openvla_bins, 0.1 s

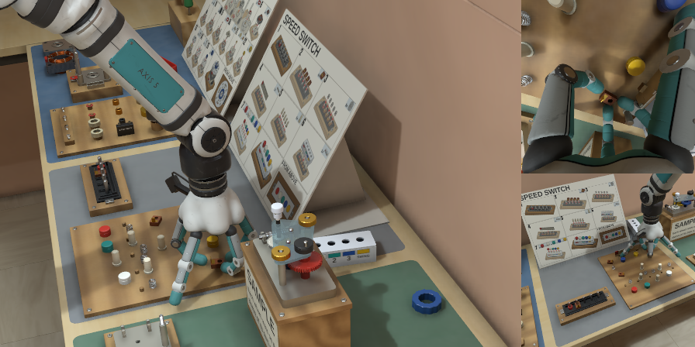R -72 151 1416, 6 86 50, 98 5 -21, 31, tips 0 -24 133, 110 -36 132, 14 19 133, -14 19 133, -112 -36 129. Camera 1642, -6 -86 -50

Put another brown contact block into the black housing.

128 128 128 128 128 128 47 128 129 128 128 128 128 127 127 128 129 127 128 128 128 128
